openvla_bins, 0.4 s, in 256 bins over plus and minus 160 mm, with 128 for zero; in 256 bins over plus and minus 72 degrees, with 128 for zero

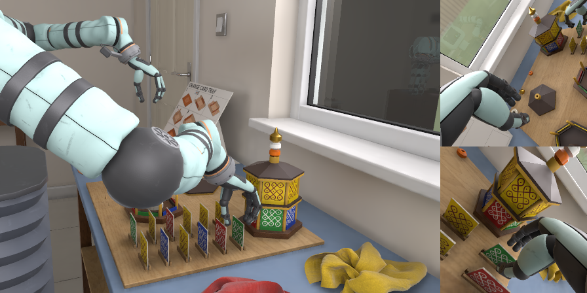R 38 152 816, -3 97 24, 91 -8 42, 31, tips 13 17 104, 17 60 106, 3 60 105. L -197 -133 1078, -3 97 25, -100 -3 -1, 23, tips 13 -21 105, 18 -57 106, 4 -57 105. Base. Camera 415, 3 -97 -25

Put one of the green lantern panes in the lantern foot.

128 133 130 128 128 128 53 128 132 128 128 122 128 128 123 128 128 128 128 128 128 128 72 128 128 128 128 128 128 128 128 128 128 128 128
